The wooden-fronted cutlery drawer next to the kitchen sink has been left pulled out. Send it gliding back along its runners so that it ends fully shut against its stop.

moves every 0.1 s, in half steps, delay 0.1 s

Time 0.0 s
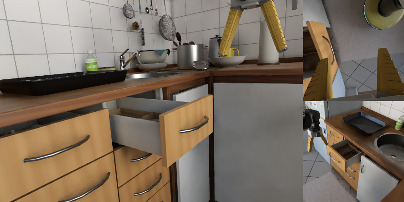C511 R563500385500600500578500437111e656385362

hold
R497512500503500503500
R489532501505500507500
R483558502508500512500
R479580504511500514500
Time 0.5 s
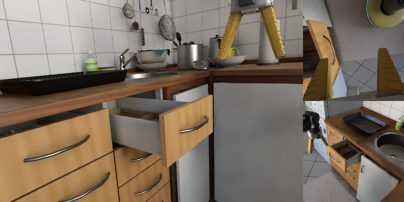C511 R562505385497600503578504437111e654386362

R477592502513500516500
R475596503513500516500
R475594505511500514500
R475594508511500514500
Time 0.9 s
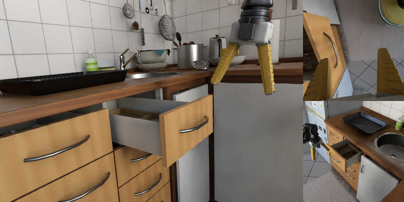C511 R558523386487599511577517438111e641389364

R472590509510500513500
R471578510510500510500
R476560511506500508500
R482544509503500505500
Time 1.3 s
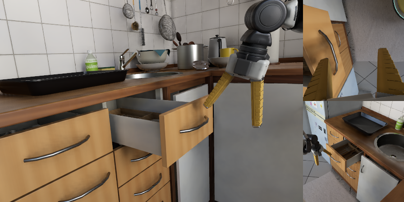C511 R551543388477595519574530440111e622399366

R489526507502500504500
hold
hold
R497500500
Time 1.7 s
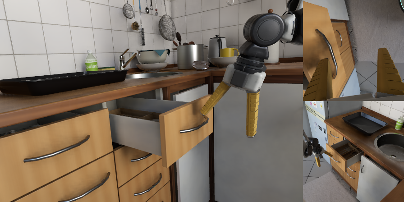C511 R549548389474594520573533440111e616404367

R483504512503500503500
R466506526506500508500
R446510544511500514500
R430514557515500517500
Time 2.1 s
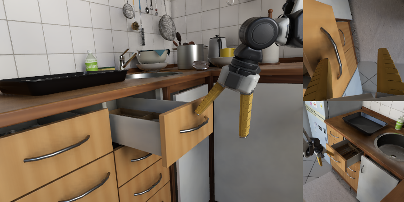C511 R546549392472593522572536441111e614406368

R419516565516500521500
R412516570516500521500
R412514570518500522500
R413512569516500521500
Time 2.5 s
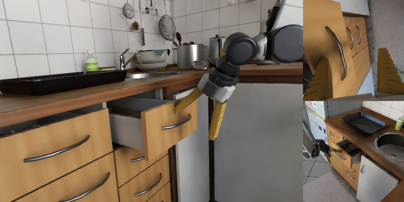C511 R530552405459585532566552446111e606414373

R412512570518500522500
R413512569518500520500
R424510559516500518500
R433508554515500517500
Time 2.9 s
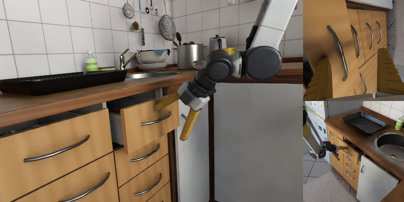C511 R511554420448574542558567454111e598425378

R446506544510500513500
R458504533506500508500
R471502523503500505500
R480500515
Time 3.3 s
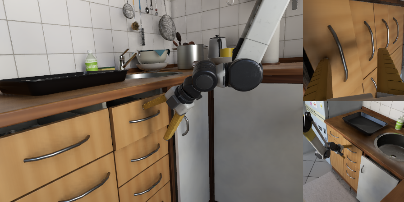C511 R499556430441565548551576459111e594434381

R487500510
R491500508
hold
hold
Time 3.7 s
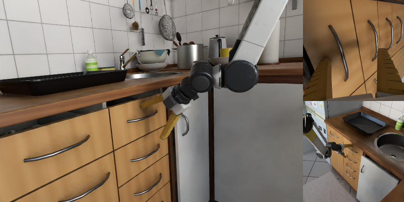C511 R497556432440564548550577460110e593435382

hold
R512500492497502495500
R528498479495502493500
R548494460492500491500
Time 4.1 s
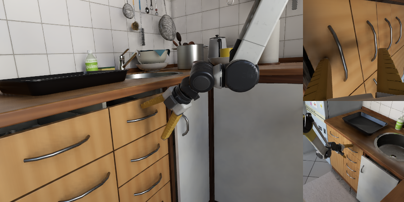C511 R498556431441565548550576459111e593435382

R564490449492500488500
R571482444490500487500
R571476442490500487500
R568472445490500487500
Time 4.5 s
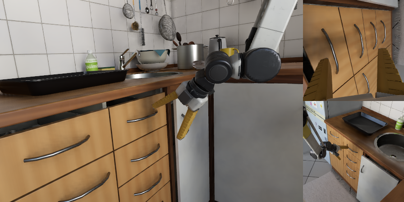C511 R511552420446572544556570455111e598426378

R563470451490500487500
R549472462492500491500
R533480472495500493500
R516490487
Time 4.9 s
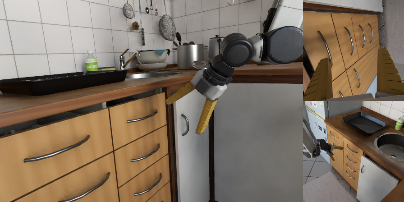C511 R523547411451577540560563451111e605415373

R504498495498500499500
hold
R500500500
hold
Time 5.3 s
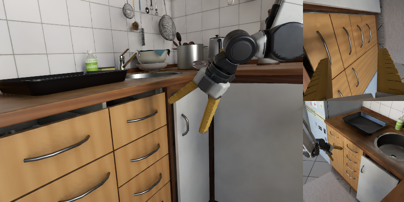C511 R524546409452579539561562450111e607413372

hold
hold
hold
hold
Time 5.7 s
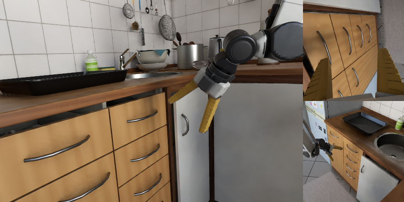C511 R524546409452579539561562450111e607413372

hold
hold
hold
hold
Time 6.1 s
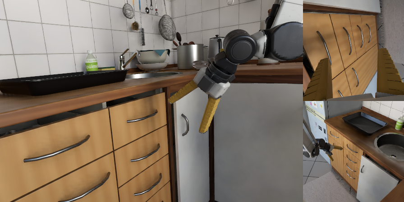C511 R525546409452579539561562450111e607413372

done
